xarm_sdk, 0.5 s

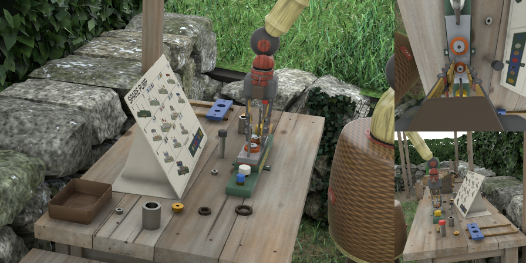R 413 -103 86, 0 -1 -100, 94 -33 1, 30. Base. Camera 751 1636 804, -9 -92 -38, -100 8 5
arm.set_servo_cartesian([413.5, -102.6, 86.1, 179.6, 0.4, 70.9])
arm.set_gripper_position(191)
base.move(0.0, 0.0, 0.0)

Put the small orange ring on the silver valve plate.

arm.set_servo_cartesian([413.0, -102.0, 84.7, 180.0, 0.2, 70.4])
arm.set_gripper_position(289)
base.move(-0.1, 0.1, 0.0)
